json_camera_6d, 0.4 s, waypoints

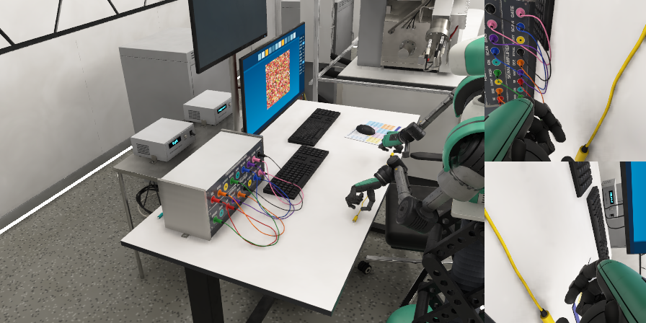R 686 -47 2075, 33 43 84, -88 -18 44, 8, tips 18 30 107, 18 64 108, 6 43 74, -10 40 66, -21 39 59. L 432 185 1692, -28 94 -18, 88 18 -44, 8, tips 17 -30 106, 18 -64 107, 6 -43 74, -10 -40 66, -21 -39 59. Base. Camera 1031, -6 -88 -48
{"right": {"position": [0.686, -0.047, 2.075], "rotation": [-0.336, 0.886, -0.319, -0.882, -0.178, 0.437], "gripper": 0.008, "thumb": [0.018, 0.030, 0.107], "index": [0.018, 0.064, 0.108], "middle": [0.006, 0.043, 0.074], "ring": [-0.010, 0.040, 0.066], "little": [-0.021, 0.039, 0.059]}, "left": {"position": [0.432, 0.185, 1.692], "rotation": [0.386, 0.281, 0.879, 0.878, 0.180, -0.443], "gripper": 0.008, "thumb": [0.017, -0.030, 0.106], "index": [0.018, -0.064, 0.107], "middle": [0.006, -0.043, 0.074], "ring": [-0.010, -0.040, 0.066], "little": [-0.021, -0.039, 0.059]}, "base": [0.000, 0.000, 0.000]}

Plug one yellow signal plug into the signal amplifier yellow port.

{"right": {"position": [0.686, -0.015, 2.085], "rotation": [-0.342, 0.885, -0.315, -0.878, -0.182, 0.442], "gripper": 0.008, "thumb": [0.018, 0.030, 0.106], "index": [0.017, 0.063, 0.108], "middle": [0.006, 0.044, 0.074], "ring": [-0.010, 0.040, 0.066], "little": [-0.021, 0.039, 0.059]}, "left": {"position": [0.433, 0.212, 1.708], "rotation": [0.400, 0.283, 0.872, 0.868, 0.189, -0.460], "gripper": 0.009, "thumb": [0.017, -0.030, 0.106], "index": [0.018, -0.064, 0.108], "middle": [0.006, -0.043, 0.075], "ring": [-0.010, -0.040, 0.066], "little": [-0.021, -0.039, 0.059]}, "base": [0.000, 0.000, 0.000]}
